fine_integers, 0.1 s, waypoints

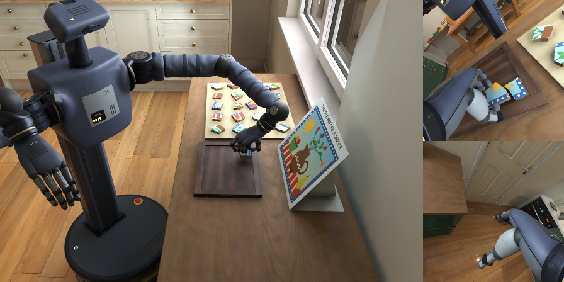R 420 -320 313, 0 0 -100, 100 0 0, 96, tips 15 -12 123, 21 106 124, 4 106 125, -13 107 122, -28 104 102. L 501 343 39, -1 0 -100, 73 68 0, 26, tips 16 -19 107, 16 -75 108, 6 -45 62, -10 -42 56, -22 -41 51. Base. Camera 1071 -532 891, -51 60 -61, 77 64 -1
42002,-32039,31293,-22216,-22208,9,9600,1495,-1204,12306,2111,10565,12424,395,10632,12533,-1254,10668,12163,-2814,10435,10223,50065,34289,3909,-12543,-28750,29,2591,1636,-1905,10676,1628,-7470,10770,630,-4521,6236,-1008,-4247,5603,-2165,-4144,5092,0,0,0

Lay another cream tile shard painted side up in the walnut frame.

41987,-31974,31302,-22221,-22203,9,9600,1492,-1200,12307,2113,10562,12425,393,10631,12533,-1256,10666,12164,-2815,10434,10224,50090,34329,3694,-12529,-28758,23,1023,1649,-2572,10485,1746,-6751,10552,634,-4447,6313,-1057,-4204,5645,-2110,-4047,5160,50,1,-7
